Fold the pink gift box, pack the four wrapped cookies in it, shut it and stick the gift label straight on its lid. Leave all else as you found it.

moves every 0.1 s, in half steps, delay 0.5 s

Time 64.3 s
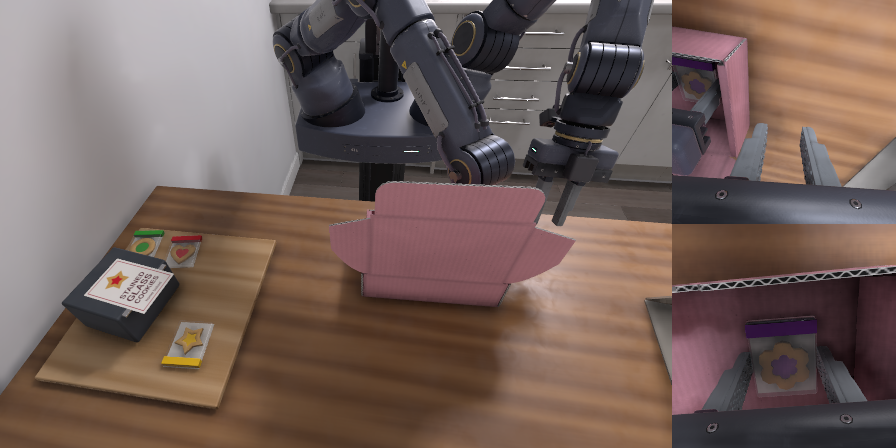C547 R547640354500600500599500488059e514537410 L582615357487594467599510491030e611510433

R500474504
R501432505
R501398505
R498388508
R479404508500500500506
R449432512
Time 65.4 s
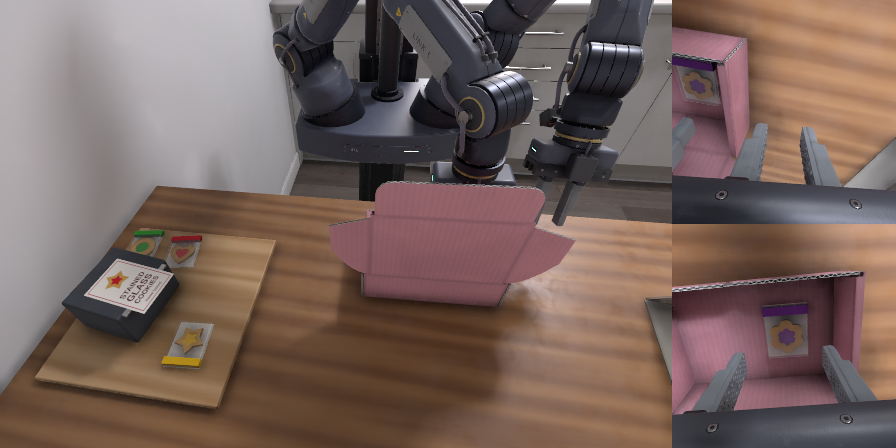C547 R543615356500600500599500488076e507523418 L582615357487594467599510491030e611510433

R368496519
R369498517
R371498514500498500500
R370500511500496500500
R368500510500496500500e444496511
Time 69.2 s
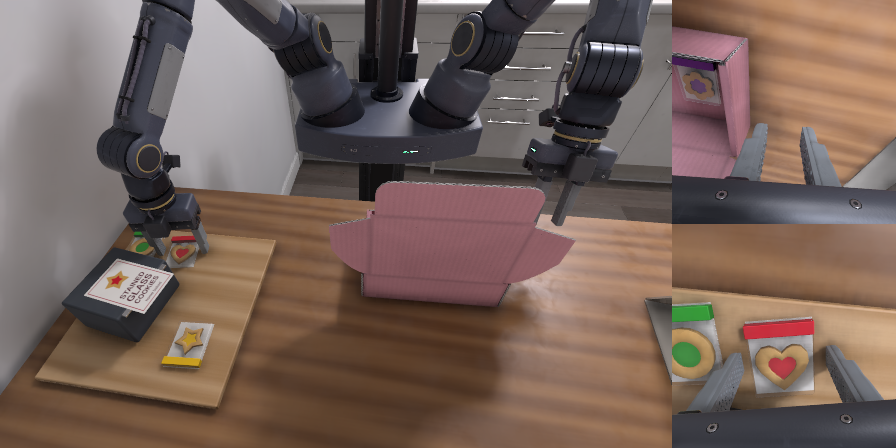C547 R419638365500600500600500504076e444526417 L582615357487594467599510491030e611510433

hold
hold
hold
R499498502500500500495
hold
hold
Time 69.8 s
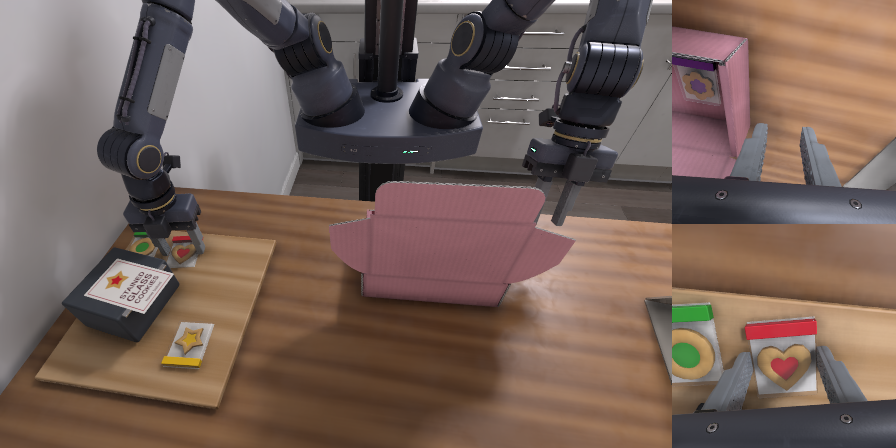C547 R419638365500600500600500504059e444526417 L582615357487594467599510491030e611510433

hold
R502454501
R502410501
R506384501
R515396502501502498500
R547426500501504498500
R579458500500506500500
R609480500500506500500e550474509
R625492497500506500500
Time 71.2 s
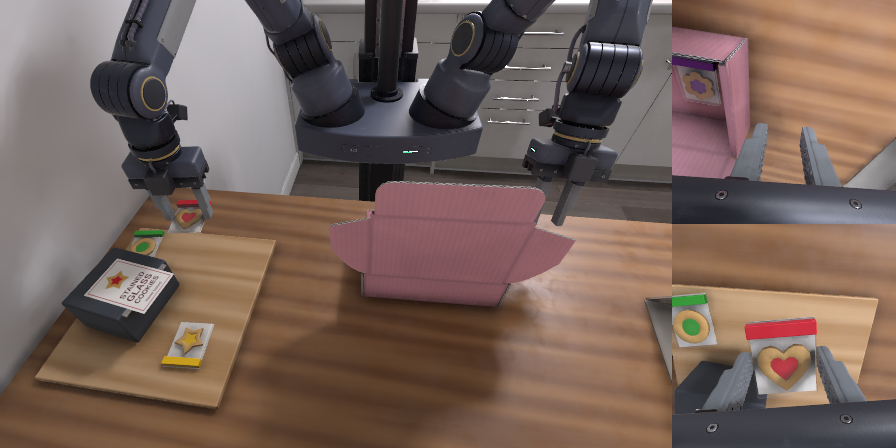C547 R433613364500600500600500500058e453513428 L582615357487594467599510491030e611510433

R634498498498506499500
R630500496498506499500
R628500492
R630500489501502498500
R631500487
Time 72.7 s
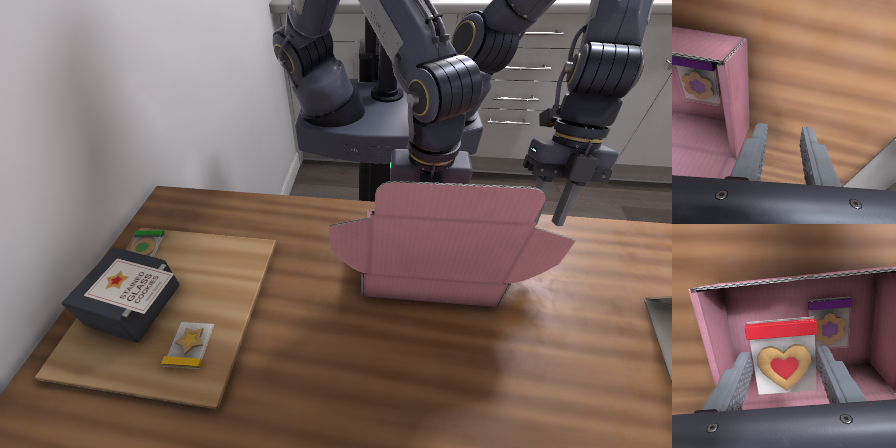C547 R537614357500600500599500488058e505522418 L582615357487594467599510491030e611510433

R497564498
R497540501
R498520503
hold
hold
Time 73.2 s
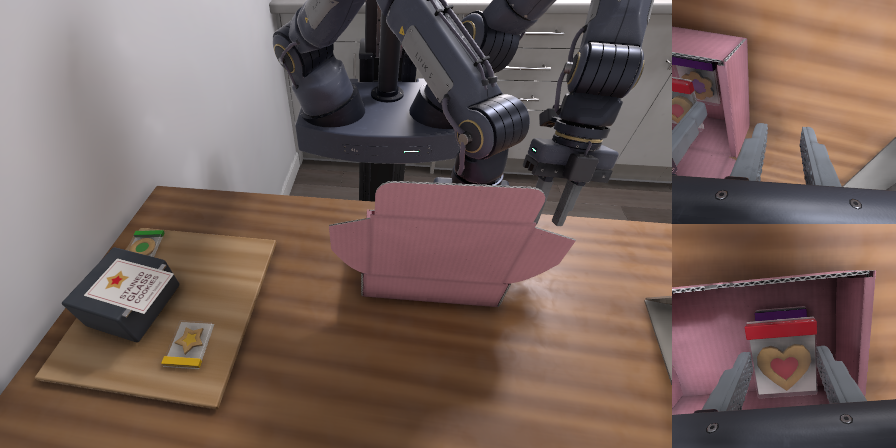C547 R547630354500600500599500488058e513533413 L582615357487594467599510491030e611510433

hold
hold
hold
R496496502
hold
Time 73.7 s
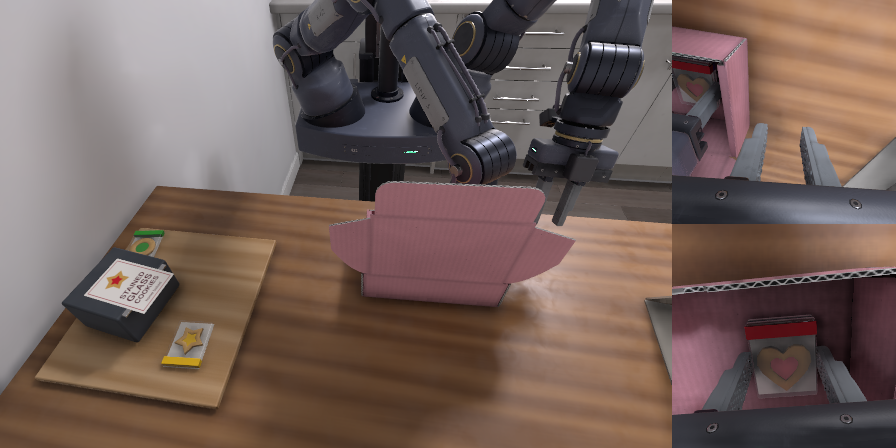C547 R547638354500600500599500488058e514536411 L582615357487594467599510491030e611510433

hold
hold
R499500502500500500511
hold
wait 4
R499490502
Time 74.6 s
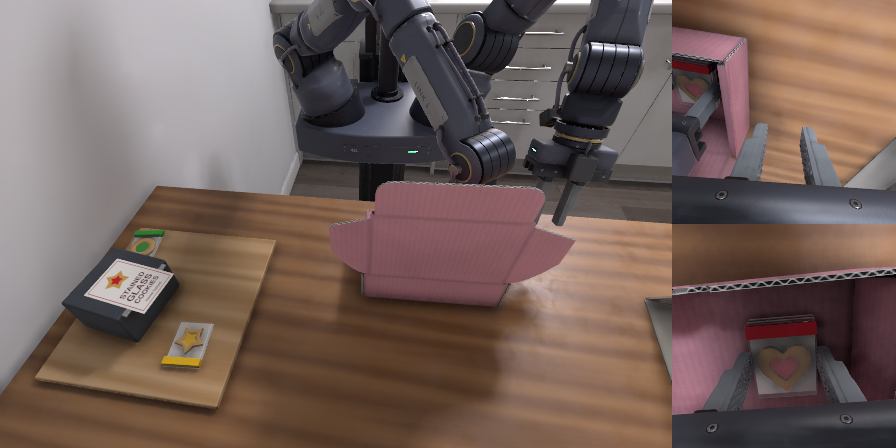C547 R547638354500600500599500488058e514535411 L582615357487594467599510491030e611510433

R500452504
R501412505
R495392509
R482398510500500500504
R449428512
R415460514
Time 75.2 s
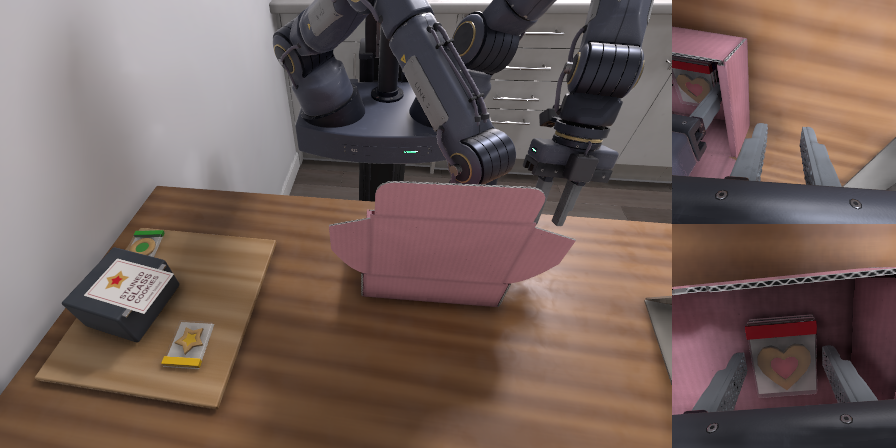C547 R547637354500600500599500488069e514535411 L582615357487594467599510491030e611510433

R384484515
R376492517
R368496519
R365498520
R366498518
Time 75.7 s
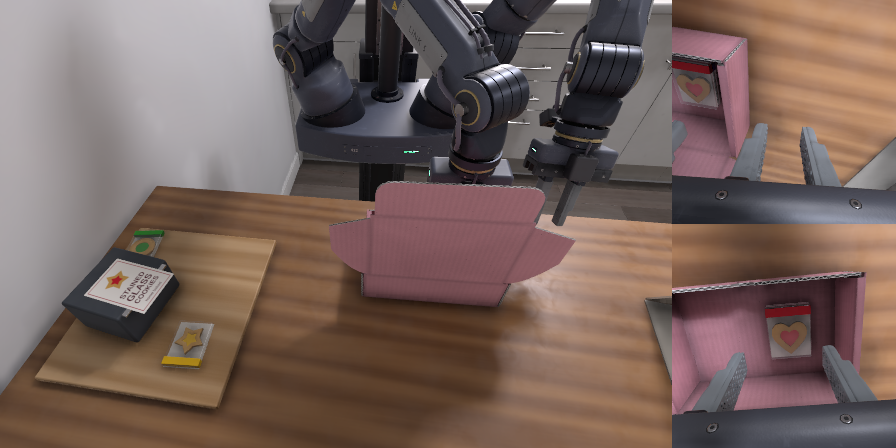C547 R543615356501600500599499488073e507523418 L582615357487594467599510491030e611510433

R364498517
R369498517
R368498515502498501500
R365500513502496501500
R367502512500494500500
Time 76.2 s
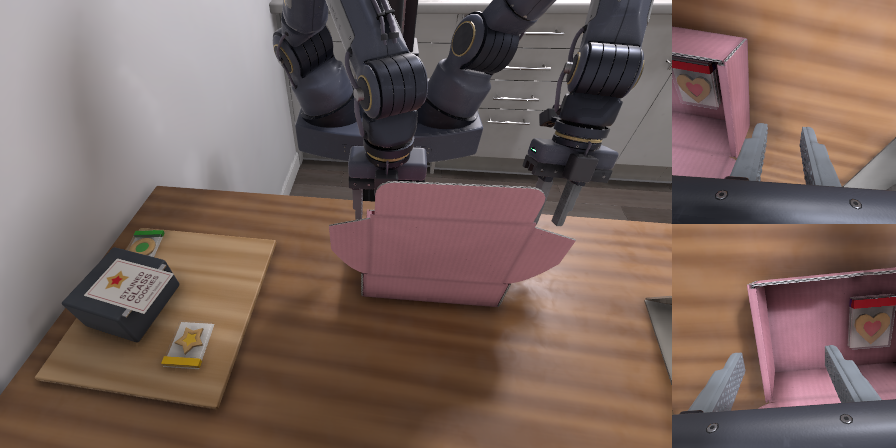C547 R509613360501600500599499488073e485512424 L582615357487594467599510491030e611510433

R366502511499494502500
R368500510499496502500e453504505
R369500509500496500500
R371502510500494500500
R368502510500494500500
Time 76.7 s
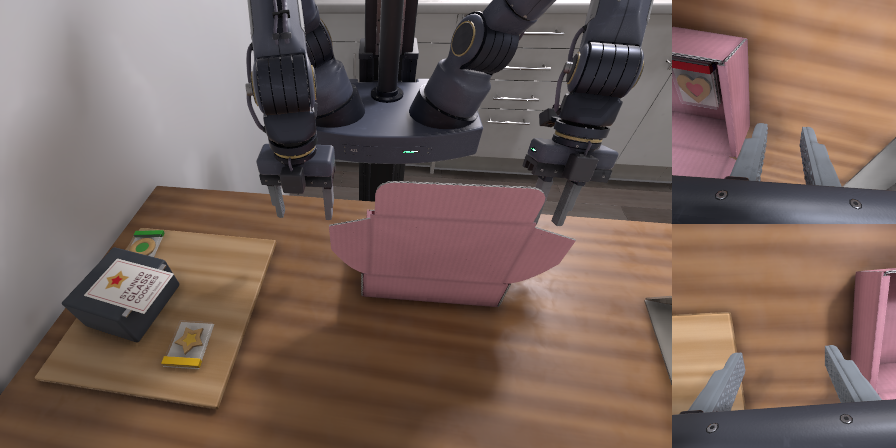C547 R478613363501600500599499490073e471510427 L582615357487594467599510491030e611510433

R367502512499494502500
R367502509499494502500
R374502509
R380502510500496500500
R394500509500496500500
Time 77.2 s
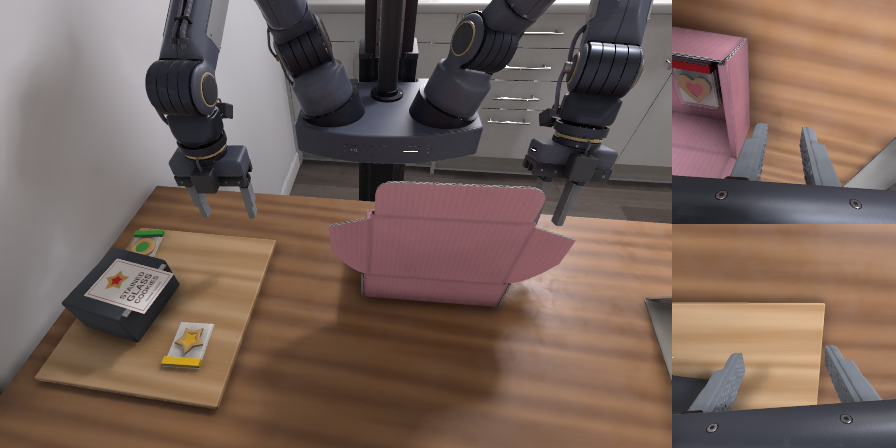C547 R441614366501600500600499495073e454512429 L582615357487594467599510491030e611510433

R413500509
R430500508
R461500507
R486498503
hold
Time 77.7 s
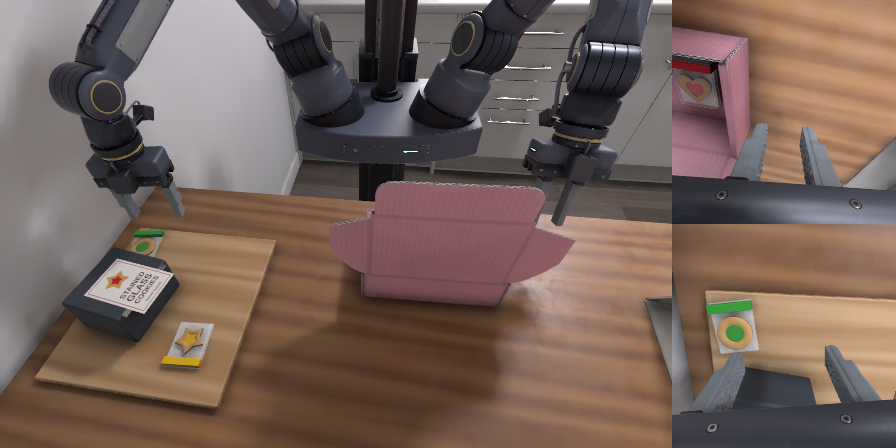C547 R409615368501600500600499500073e442518427 L582615357487594467599510491030e611510433

hold
hold
hold
R502498501
R503498502
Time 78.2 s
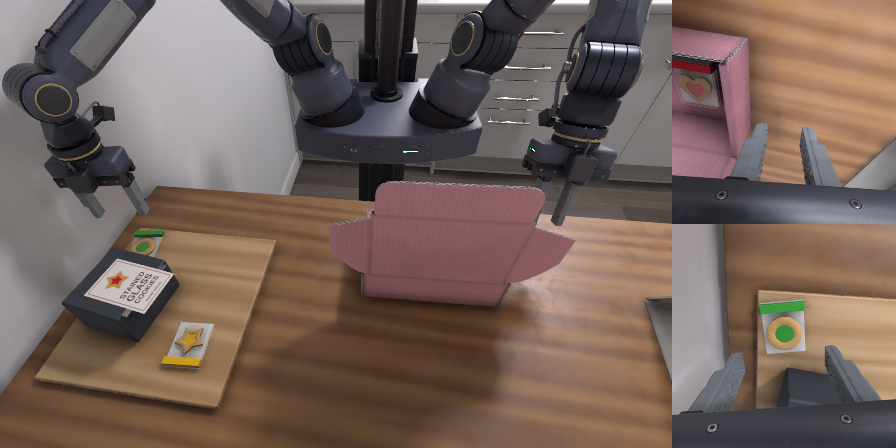C547 R397615369501600500600499500073e438521426 L582615357487594467599510491030e611510433

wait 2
R502500501
hold
R502522501
R502560501499498502500
R502590501
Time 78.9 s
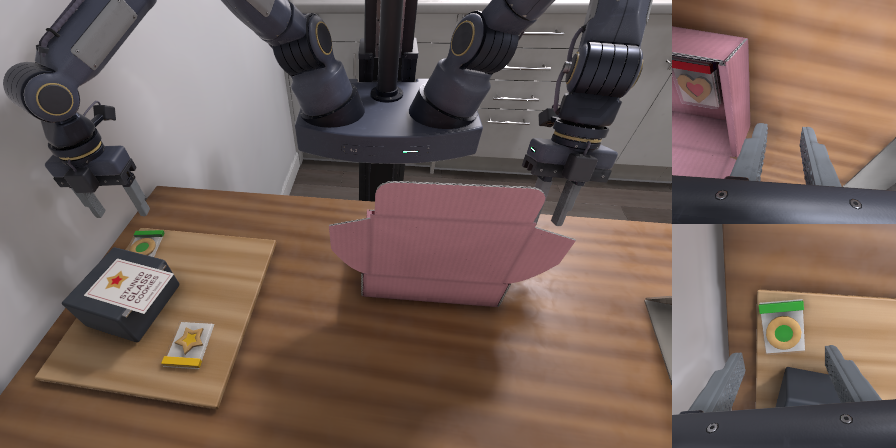C547 R397615369501600500600499500073e438521426 L582615357487594467599510491030e611510433

R499590502
R501574503
R501552503
R502530501
hold
hold
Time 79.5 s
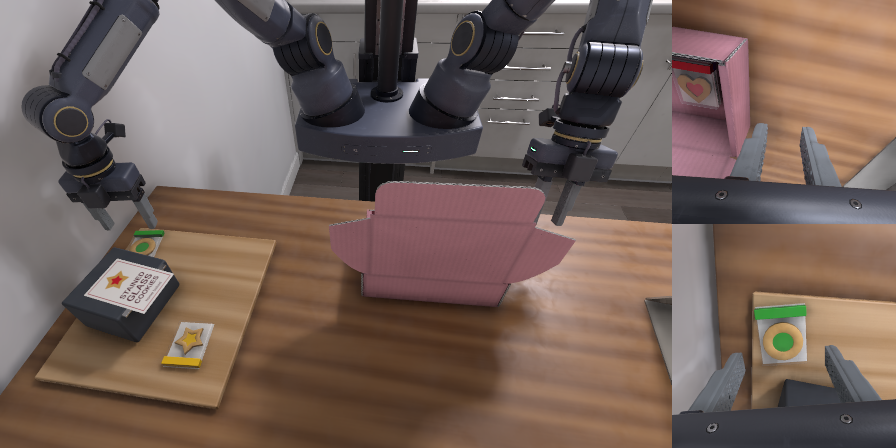C547 R398626369500600500600500501073e437525422 L582615357487594467599510491030e611510433

hold
R501500503500500500481
hold
hold
R502498501
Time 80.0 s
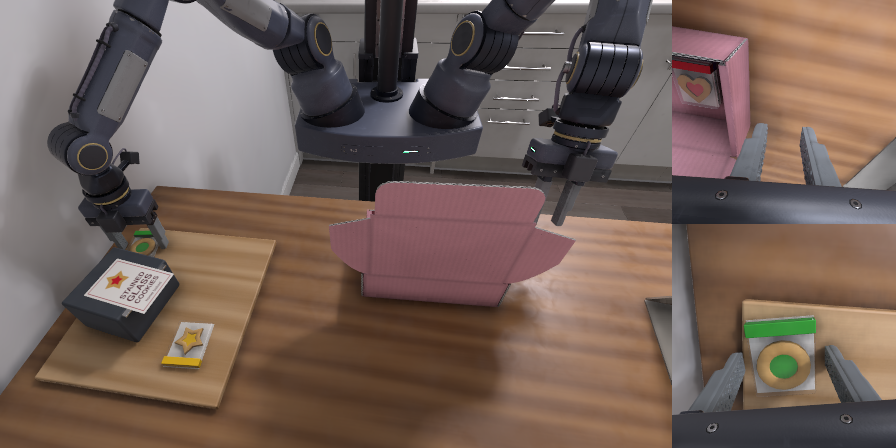C547 R397638369500600500600500501073e434530418 L582615357487594467599510491030e611510433

hold
hold
R499498502500500500495
hold
hold
R502498501
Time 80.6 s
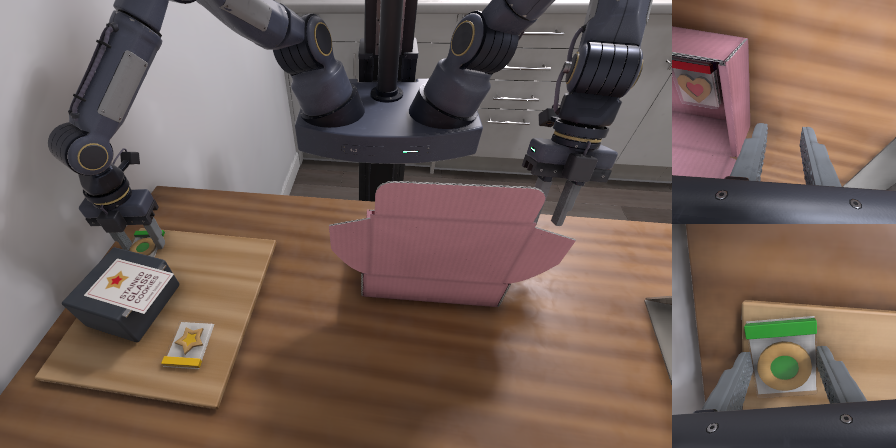C547 R398638369500600500600500501059e434531418 L582615357487594467599510491030e611510433

hold
R502474501
R501430503
R503396502
R509386501e528454531
R531408500502502501500
R568442496
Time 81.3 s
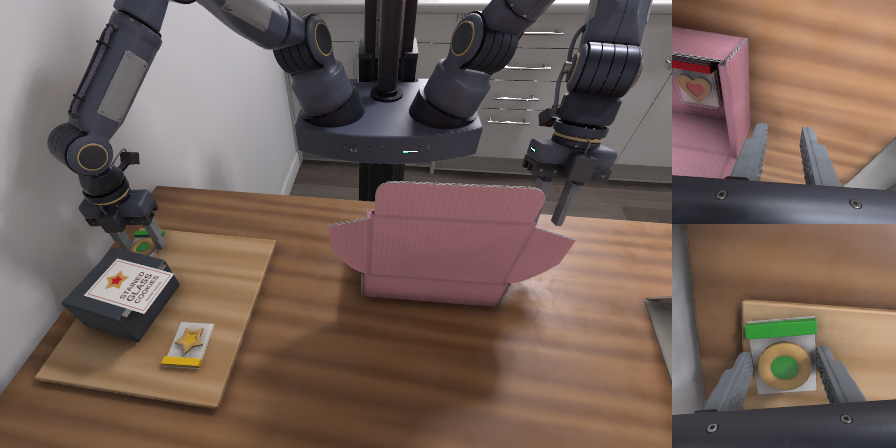C547 R397638369500600500600500501058e434531418 L582615357487594467599510491030e611510433

R601472495500504500500
R622490494500504500500
R631496494500506500500
R635498492500506500500
R635498492501506498500
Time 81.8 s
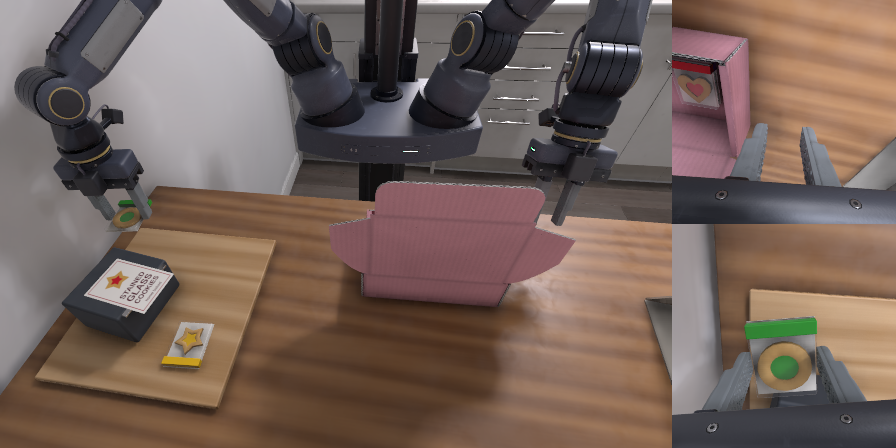C547 R404614368500600500600500500058e442519426 L582615357487594467599510491030e611510433

R634500494501504498500
R631500494498504499500
R634500494498504499500
R630498493501506498500
R635498492501506498500
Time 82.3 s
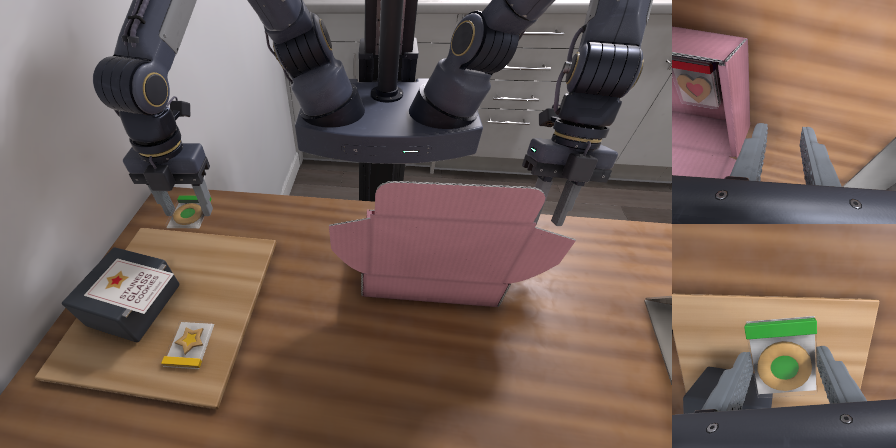C547 R433613366499600500600501496058e452512429 L582615357487594467599510491030e611510433

R635498492500504500500
R632500493500504500500e569504485
R631500491e571510482
R633502488498502499500e572516480
R628502485e570520481
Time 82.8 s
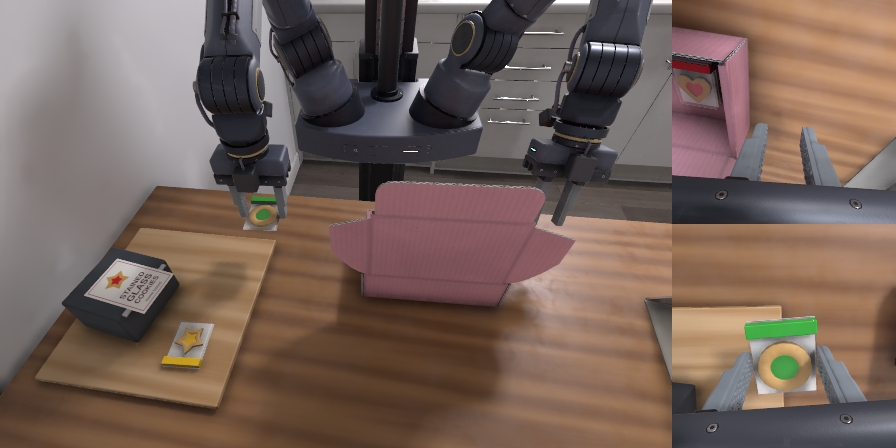C547 R471613364500600500600500491058e468509428 L582615357487594467599510491030e611510433

R631500483
R619508484
R596524487
R561548492
R531572495
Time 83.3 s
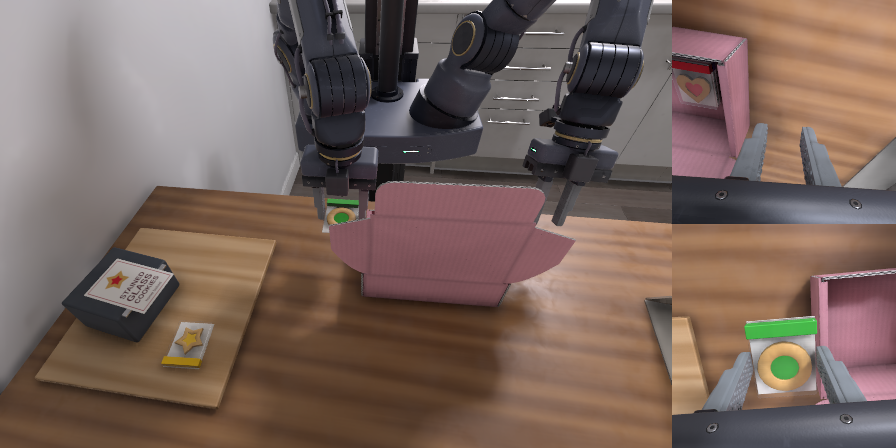C547 R501613361499600500599501488058e482511425 L582615357487594467599510491030e611510433

R507586497
R498588499
R497576498
R498554499
R497530501
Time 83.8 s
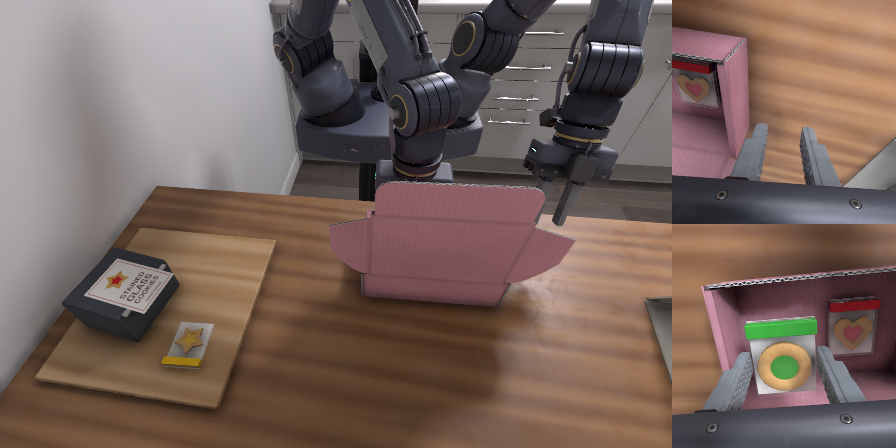C547 R526623357499600500599501488058e500521417 L582615357487594467599510491030e611510433

R498512503
R498502503
hold
hold
hold
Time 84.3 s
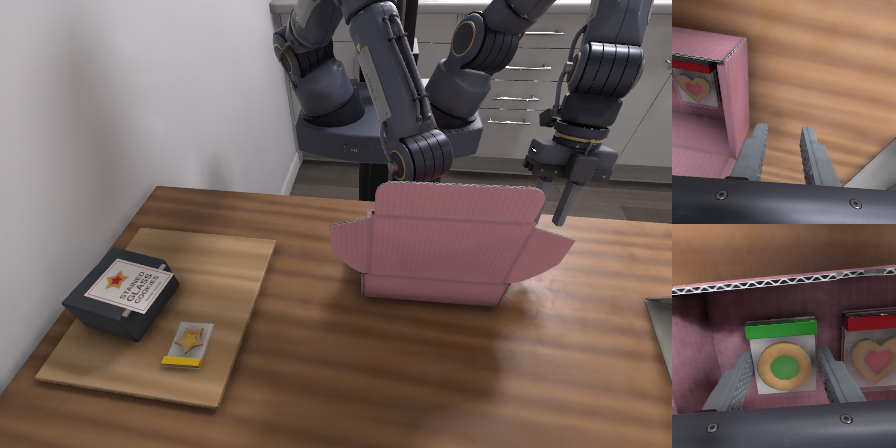C547 R526640356499600500599501489058e503529411 L582615357487594467599510491030e611510433

hold
R496498502
hold
hold
R497498501
hold
R499498502500500500511
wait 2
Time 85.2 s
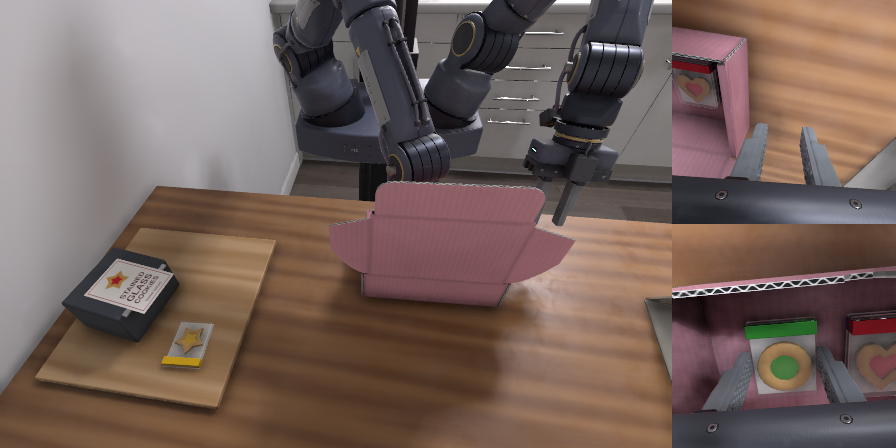C547 R526640357499600500599500489058e503529410 L582615357487594467599510491030e611510433

hold
R499492502
R500452504
R500408504
R498386508
R488392509500500500506
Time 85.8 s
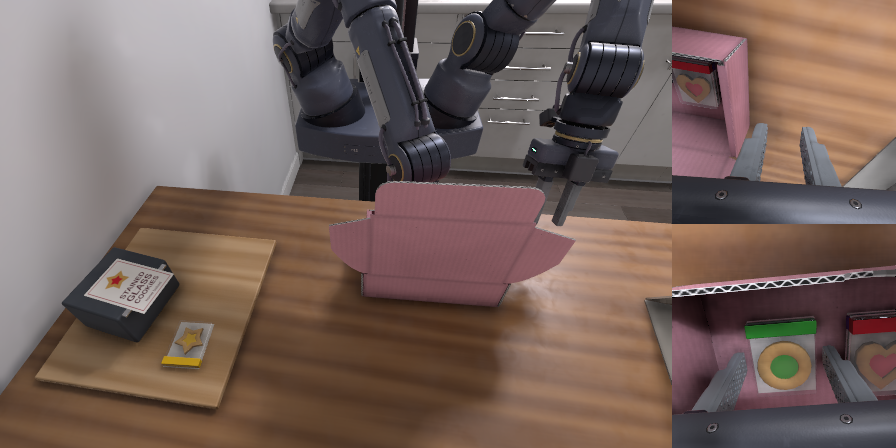C547 R526640357499600500599501489069e503529410 L582615357487594467599510491030e611510433

R453420512
R417454514
R386478516
R368490515
R365496504
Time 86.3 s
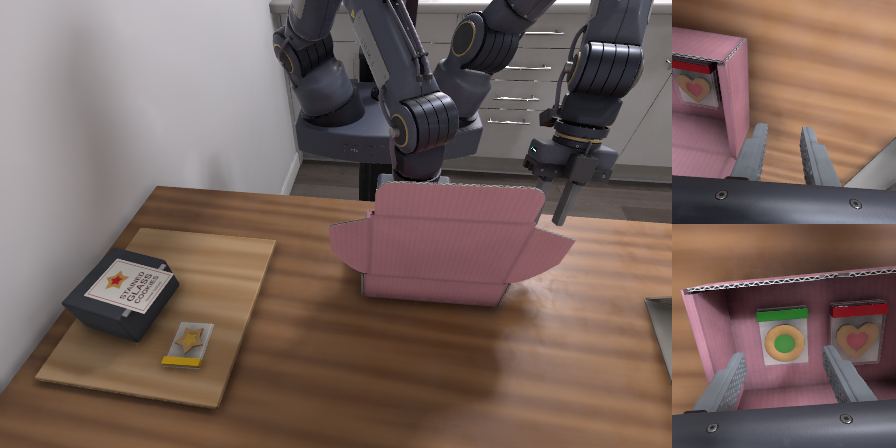C547 R525620358500600499599500489069e498519419 L582615357487594467599510491030e611510433

R372498484497500501500
R380500459
R390502439495500501500
R392502420492498502500
R396502413490498501500
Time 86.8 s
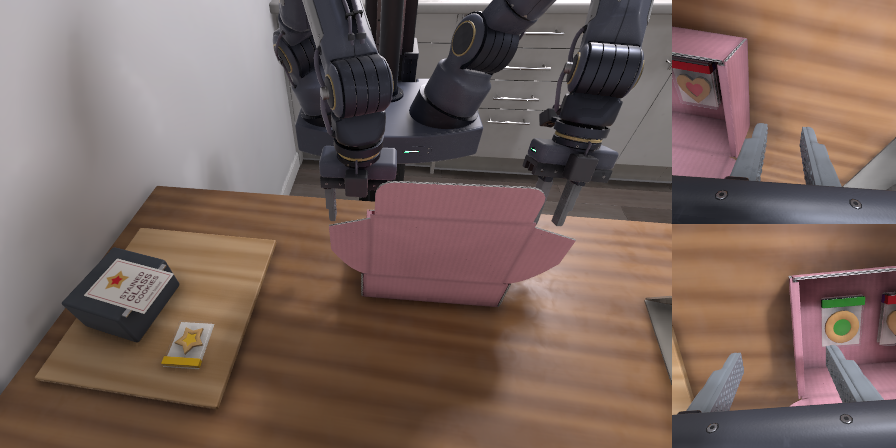C547 R501613361500600500599500489075e485512424 L582615357487594467599510491030e611510433

R397502411490498501500
R400502410490498501500
R400502410492498502500
R400502410492498502500
R404502415490498501500
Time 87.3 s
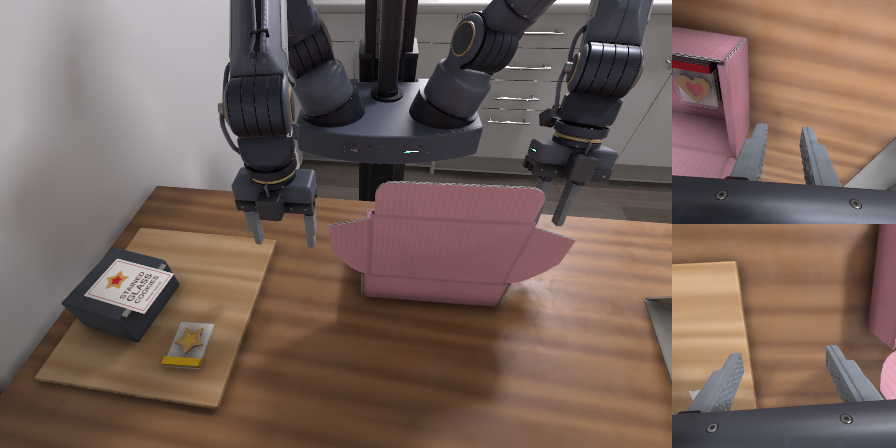C547 R469614344499600494599500490075e470518416 L582615357487594467599510491030e611510433

R411502422490500501500
R437500446493500500500
R470500475
R494496494
hold
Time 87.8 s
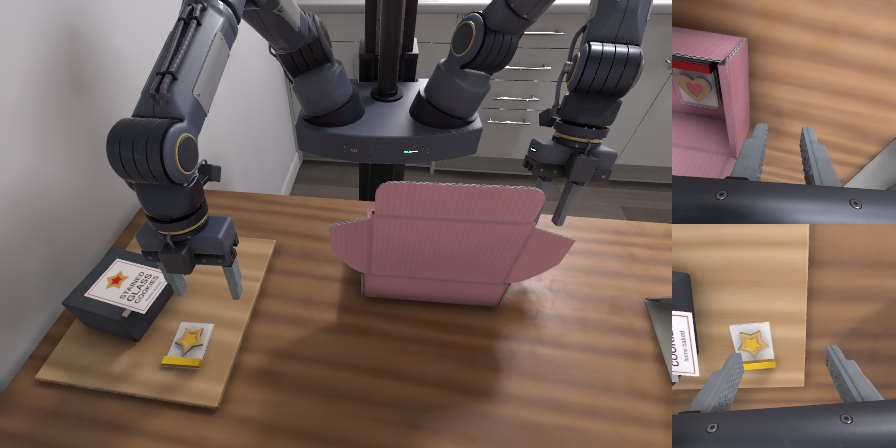C547 R446614323498599488600501491075e461531405 L582615357487594467599510491030e611510433

hold
hold
hold
hold
R502498504
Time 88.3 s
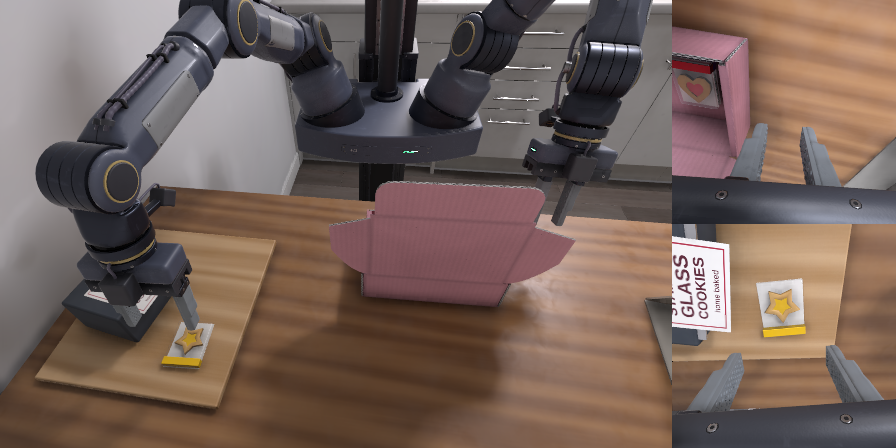C547 R435615313499599485600500492075e455545398 L582615357487594467599510491030e611510433

hold
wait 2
R500540500
R500580500
R499600502
R499586502
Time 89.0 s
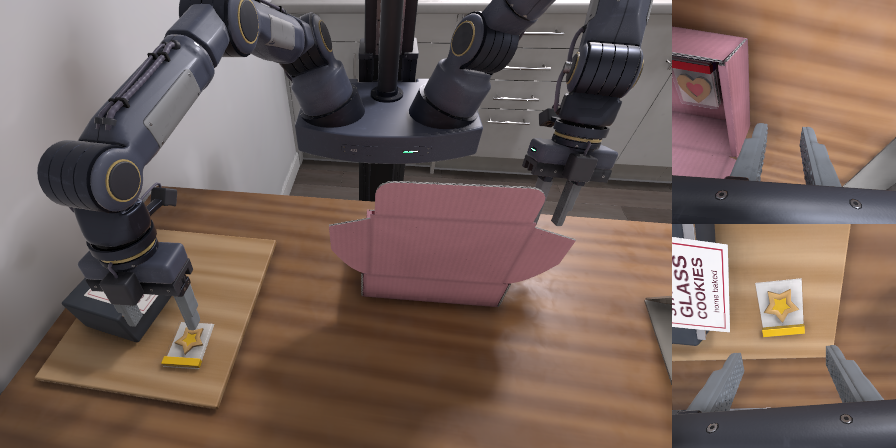C547 R436615313498599484600500492075e455545398 L582615357487594467599510491030e611510433

R499564502
R499540502
R501518503
hold
hold
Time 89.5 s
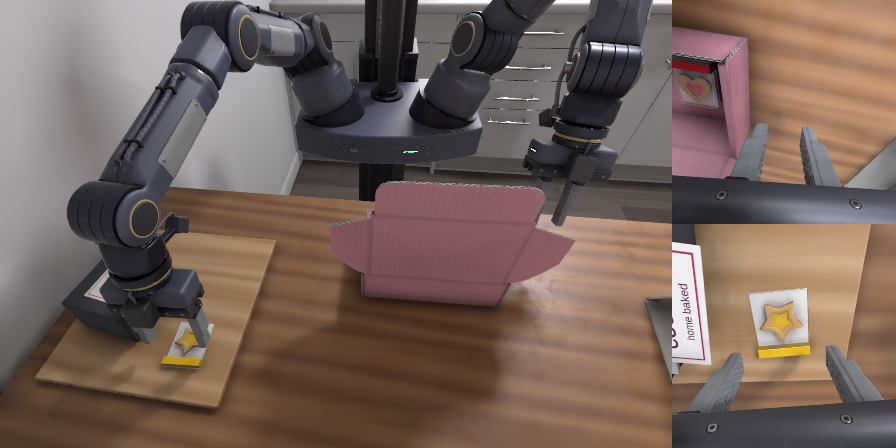C547 R435632313499599485600500492075e455551395 L582615357487594467599510491030e611510433

R499498502500502500479
hold
hold
hold
hold
